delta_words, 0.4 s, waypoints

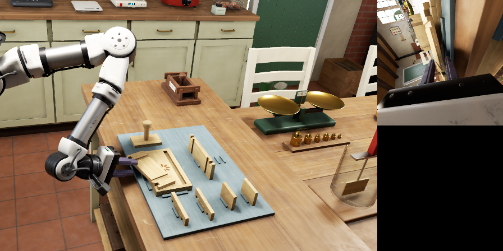R -90 700 922, 74 36 57, -28 93 -22, 26. Base. Camera 748, 6 50 86, 99 -12 0

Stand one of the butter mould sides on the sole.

R right 23 down 5 away 20 ccw 1 tipright 1 B500500500
